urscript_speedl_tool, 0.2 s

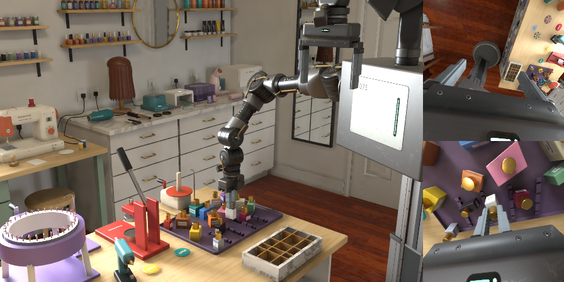R 75 777 1713, 0 100 0, 68 0 74, 17. L 252 157 989, 0 100 0, -74 0 68, 110. Base. Camera 881, 0 28 96, 100 1 0

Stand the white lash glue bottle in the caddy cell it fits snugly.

speedl(in_tool([-0.104, -0.045, -0.151, -0.01, 0.01, 0.10]), a=5) # right
rq_move(254) # right
speedl(in_tool([0.000, 0.000, 0.000, 0.00, 0.00, 0.00]), a=5) # left
rq_move(0) # left
set_base([0.000, 0.000, 0.00])
